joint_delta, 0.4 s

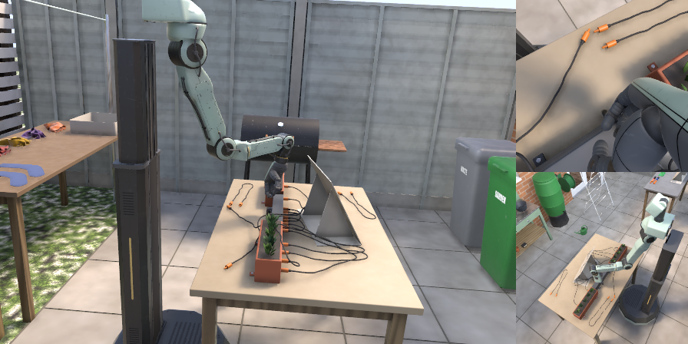R joints -38 17 78 -2 -106 -74, 433 228 115, 12 -67 -73, -38 65 -66, 7, tips 22 38 129, 24 75 131, 8 52 89, -13 48 80. Torso joints 832. Base. Camera 420 -1628 803, -3 95 -30, 100 5 5

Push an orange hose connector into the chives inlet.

R505479538548499580505t500497500i500503500m500500500r500500500 B500500500
